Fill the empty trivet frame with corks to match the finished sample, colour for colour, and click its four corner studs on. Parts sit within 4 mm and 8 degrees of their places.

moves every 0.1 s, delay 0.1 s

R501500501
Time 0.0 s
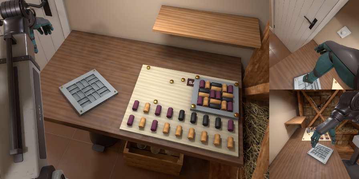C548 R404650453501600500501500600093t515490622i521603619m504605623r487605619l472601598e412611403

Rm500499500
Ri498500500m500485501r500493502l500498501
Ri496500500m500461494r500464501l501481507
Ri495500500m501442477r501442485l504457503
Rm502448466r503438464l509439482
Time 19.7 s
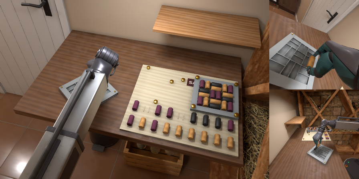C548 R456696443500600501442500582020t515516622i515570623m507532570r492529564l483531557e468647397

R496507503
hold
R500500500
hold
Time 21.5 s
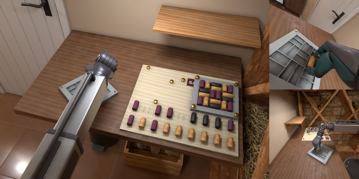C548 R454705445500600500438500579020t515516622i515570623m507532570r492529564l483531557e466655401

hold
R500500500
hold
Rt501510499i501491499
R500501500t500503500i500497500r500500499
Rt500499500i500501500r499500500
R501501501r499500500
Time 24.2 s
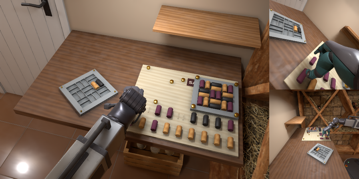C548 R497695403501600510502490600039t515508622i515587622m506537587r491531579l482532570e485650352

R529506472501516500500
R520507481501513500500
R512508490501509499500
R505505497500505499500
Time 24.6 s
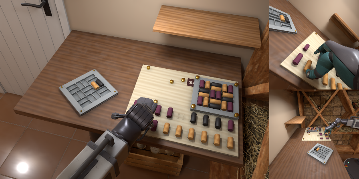C548 R507697393502599512522488597039t515508622i515587622m506537587r491531579l482532570e489652340

R502502499
hold
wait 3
R499501502
hold
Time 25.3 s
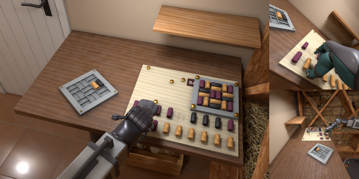C548 R509699391503599512526488596039t515508622i515587622m506537587r491531579l482532570e488654339

hold
hold
R499507500t500502500i500497500
R499513499500499500500t500506500i500493500
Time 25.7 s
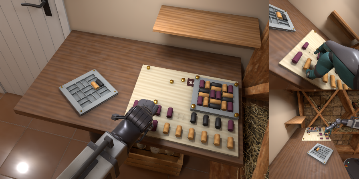C548 R509699392503599512526488596039t515508622i515587623m506537587r491531579l482532570e488654339

R499514500t500509500i500491500
R500511500t500509500i500490500
R500507501t500507500i500489500
R500504501i500488500
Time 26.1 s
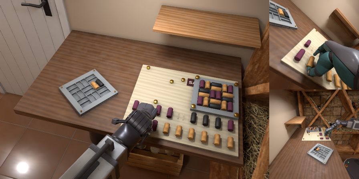C548 R508704391503599512525488596025t515517622i515577623m506537587r491531579l482532570e488658338

Ri500492500
Rt500498500i500499500m500499499r500500499l501500500
Rt501503499i501495499m500498496r500499496l501499497
R500500500t501508498i501491499l502499496
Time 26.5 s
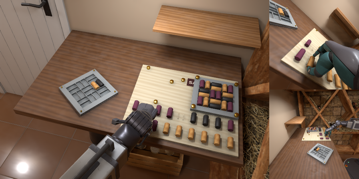C548 R508705391503599512525488596023t515517622i515573623m506537587r491531579l482532570e488658338

R500490500m500498496r500499496
R498480503500501500500t501513498i501488499m500498496r500499496l502500496
R491475511499504501500i501487498m500498496r500499496l501499496
R482476521499508501500t500514498i501486498m501499496r500499496l501499496
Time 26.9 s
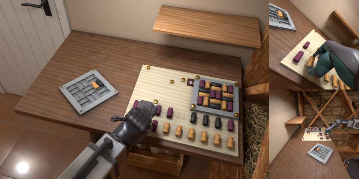C548 R508699392503599512526488596020t515517622i515572623m506534581r491530574l483531565e488655339

R473483531498510501500m501499496r500499496l501499496
R467491538498510501500m500499496r500499496l501500496
R465497540498510501500m500499496r500499496
R464500540499510501500m500499496r500499496l500500498
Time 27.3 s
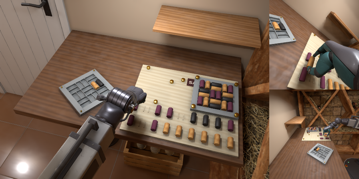C548 R496693405503600508540491591020t514518622i515572623m507532577r492529570l484530559e477648350

R464501540499510501500m500499496r500500496l500500498
R464500540499509501500
R465500540498509501500m500500497r500500496l500501499
R465500539498510501500
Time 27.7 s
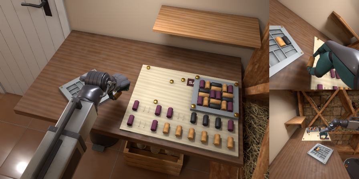C548 R481693422503600506553494585019t514518622i515572623m507532573r492529566l484530557e462647368

R465501540499510501500
R465501539499510501500
R465501539499510502500
R465502539499510502500
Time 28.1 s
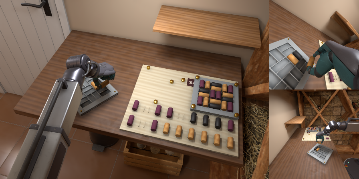C548 R467693436502600503564496577019t514518622i515572623m507532571r492528565l483531556e447647387

R469506536498509501500
R474509529498509501500
R483510519499508501500
R491510511499505501500
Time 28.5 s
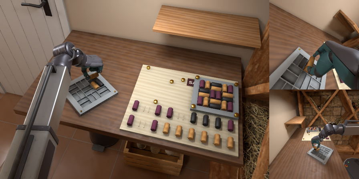C548 R453696452500600500575500566019t514518622i515572623m507532571r492528565l483531556e434647405

R497507505
R500503501500501500500
hold
hold
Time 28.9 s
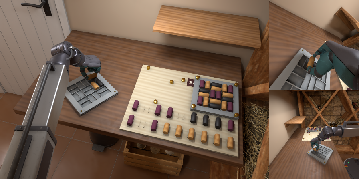C548 R451698454500600500577500563019t514518622i515572623m507532571r492528565l483531556e431650409

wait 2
R501499500
hold
R501500500
hold
R501500500
hold
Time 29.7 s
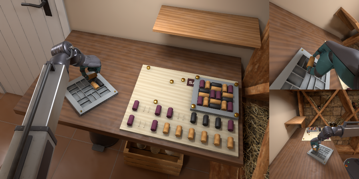C548 R452698454500600500578500563019t514518622i515572623m507532571r492528565l483531556e431650409

R501503501
R501509502500501500500
R502512502
R501512502500501500500
R501510501
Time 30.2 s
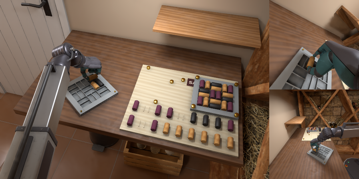C548 R452701454500600500578500562019t514518622i515572623m507532571r492528565l483531556e431652409

R500507500
R500504500
hold
R501500500t500512498i502486498m500501499r500501498
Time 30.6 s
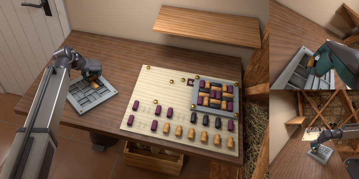C548 R452704454500600500579500562019t514518622i515572623m507532571r492528565l483531556e431655409

hold
hold
Rt500507499i501493499r500500499
R500501500t501500500i499500500m500499501r500499500l500500501
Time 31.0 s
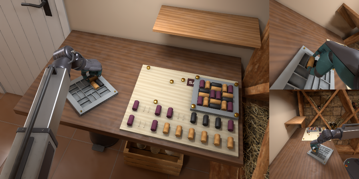C548 R452704454500600500579500562020t514517622i515571623m507533570r492529564l483531556e431655409

Ri500501500l500500501
Rt501499500i500501500l501500500
R501501501t500499500l501500500
Rt500499500i500501500
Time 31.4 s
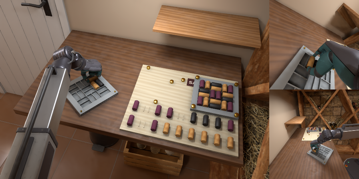C548 R452704454500600500579500562022t515516622i515573623m507532571r492528565l483531556e431655409

Rt500495500i500505500m500500501r500500501l500500501
R500498500t500493500i500510500m500501503r500500503l499500505
R501489500t500491500i500512500m499502510r499502507
R503480498500499500500m499502508r499502507l499500507
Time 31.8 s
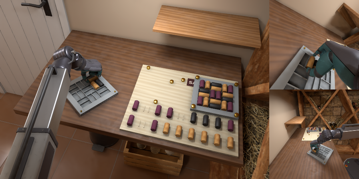C548 R452705454500600500579500562026t515513622i515576623m507532571r492528565l483531556e431655409

R514479490501494500500t500498500m499503509r500501505l500501510
R525484480502489499500t500501500r500502507l500501509
R535490472502487499500m500502504r500501503
R540496468502487499500m500501503r500501503
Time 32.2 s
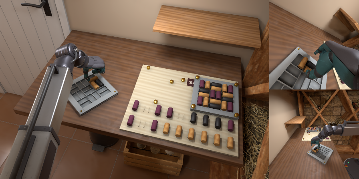C548 R457697450501600501573499568039t515507622i515587623m506535582r492530575l482531567e437649403

R542499467502487499500m500501503l500501502
R541500467502487498500
R541500467503487498500m500501502
R541500468503487499500
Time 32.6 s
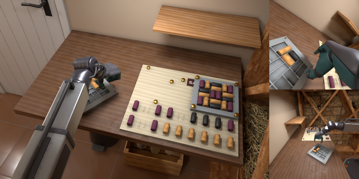C548 R474695436502600504558495581039t515507622i515587623m506536586r492531578l482532570e454649385

R541501468502487499500m500500501
R541502468502487498500
R537503471502488498500
R531505476502488499500
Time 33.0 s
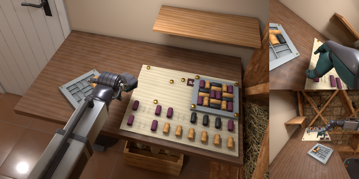C548 R492696422503600509541491591039t515508622i515587623m506536587r492531578l482532570e473650368

R522507483501490499500
R513507490501493499500
R505505496
R502502499500499500500
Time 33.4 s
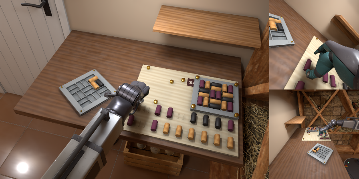C548 R502698414503599512527488596039t515508622i515587623m506536587r492531578l482532570e484653360

hold
hold
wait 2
R499501501
hold
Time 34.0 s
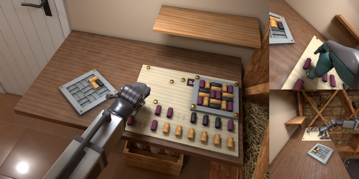C548 R502699414503599512526488596039t515508622i515587623m506536587r492531578l482532570e484654359

R499501501
hold
hold
hold
R500507501t500502500i500496501
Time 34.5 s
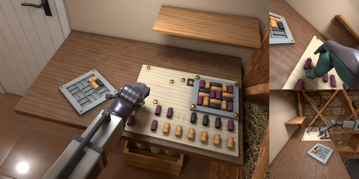C548 R502699414503599512526488596039t515508622i515587623m506536587r492531578l482532570e484654359

R500514501t500506500i500492501
R500515501t500509500i500489501
R500512501t500510500i500490500
R500508501
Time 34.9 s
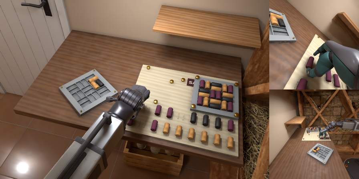C548 R502703414503599512526488596031t515512622i515580623m506536587r492531578l482532570e484657359

R500505501t500505500i500495500
Rt500494500i500493500
Rt501499499i501488499m500499498r500500498l501500499
Rt501505498i501485498m500498496r500499496l501499496
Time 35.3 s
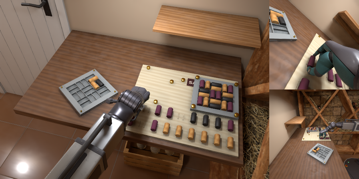C548 R502706414503599512526488596023t514517623i515574623m506536587r492531578l482532570e484659359

R500498500t501512498m500498496l502499496
R500489500t501515497i502488498m500498496r500499496l502499496
R498480502t501515497i502487498m500498496r500499496l502500496
R490475509499504500500t501513498m500498496r500499496l501499496
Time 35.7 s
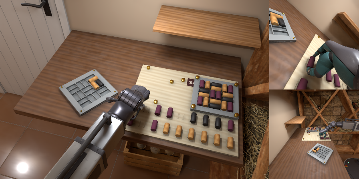C548 R502702414503599512526488596022t515515622i515569623m506534582r492530574l483531565e484658359

R481474517498509501500t500512498m500499496r500499496l501499496
R471482525498511501500m501499496r500499496l500499496
R464490531498512501500t500512498m501499496r500499496
R461497533498511501500m500499496r500499496l500500497
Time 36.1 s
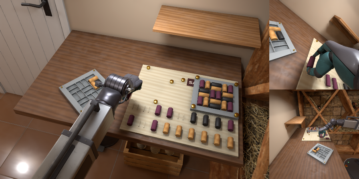C548 R492694422503600509538490592021t515515622i515569623m507532578r492529570l484530560e475649366

R461499533498511501500m500499496r500499496
R461500532498511501500
R461500533498511502500m500500497r500500497l500501499
R461501533498511502500
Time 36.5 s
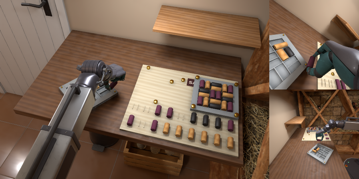C548 R475693436503600506553494584020t515515622i515569623m507531573r492528566l483530558e458647382

R461501532498511501500
R461501532498511501500m500501498r500501498
R462503532498510501500
R466506529499510501500
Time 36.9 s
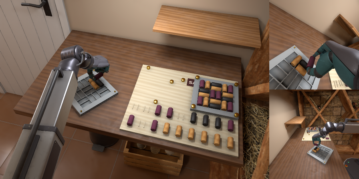C548 R459693450502600502567497574021t515515622i515569623m507532571r492528564l483531557e441646399

R471508525499511501500
R481509516498509501500
R490510509499506501500
R496507504500503501500
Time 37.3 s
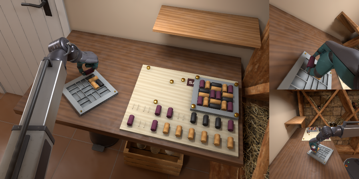C548 R448697459501600500577499564021t515515622i515569623m507533570r492529564l483531557e428648412

hold
hold
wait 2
R501500500
R502499499
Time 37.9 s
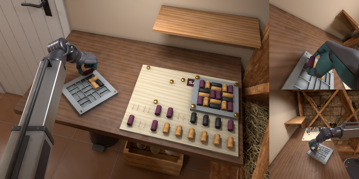C548 R447698459500600500578500563021t515515622i515569623m507533570r492529564l483531557e427650414

hold
hold
hold
R502507501499501500500
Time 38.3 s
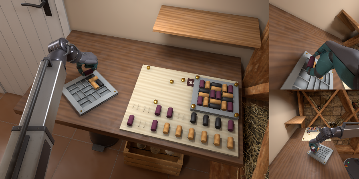C548 R447698459500600500578500563021t515515622i515569623m507533570r492529564l483531557e427649413

R503513502
R502515502
R501513501
R501510500
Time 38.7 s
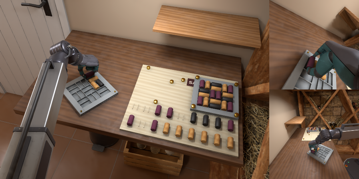C548 R448703459500600499578500562021t515515622i515569623m507533570r492529564l483531557e428653414

R501506500
hold
R500501500
hold
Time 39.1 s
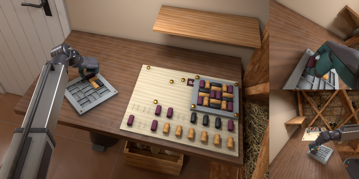C548 R448705459500600500578500562021t515515622i515569623m507533570r492529564l483531557e428655414

hold
Rt500509499i501490499
R501501500t500503500i500497500
Rt500499500i500501500r500500501
Rr500500501
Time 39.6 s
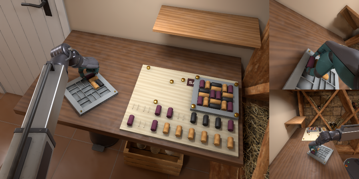C548 R448705459500600500578500562022t515514622i515568623m507533570r492529564l483531557e428656414

Ri500501500r500500499
Rt500499500i500501500r500500499
Rt500497500i500503500
R500498501t500494500i500509500m500500504r500500503l500500504
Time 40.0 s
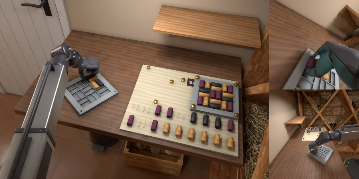C548 R448705459500600500578500562025t515512622i515571623m507533570r493529564l483531557e428656414

R500489500t500493499i500514499m500501505r499499505
R502480498500499500500t500492499i500514499m499502511r499501509l500500509
R511478486501495500500t500496499m500501506l500500505
R521481473502491499500t500499500m499503508l500501508
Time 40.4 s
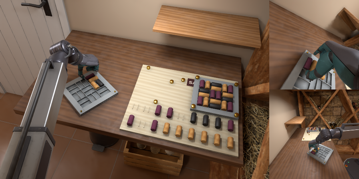C548 R448701459500600500578500563038t515505622i515583623m507533576r492528570l483531561e428652414

R529488462502489499500t500502501i500501500m500502507r500501503l500501506
R533495458502489499500t500503501r500501503
R534499456502489499500t500503500m500501503
R534500455502489499500t500503500m500501501r499501501l500501502
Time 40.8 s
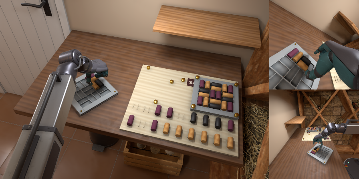C548 R461695442502600503566497575041t515505622i515587623m506536586r492530577l482532569e440648395

R534500455502489499500
R535500455502489499500
R534500456501489499500t500501500
R534500455501489499500
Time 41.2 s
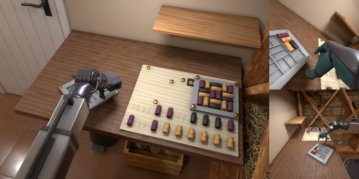C548 R474695425502600506554494584040t515507622i515587623m506537586r491531578l482532570e454649373

R534500456502489498500
R534501456502489498500
R531503460501489499500
R527504466501489499500
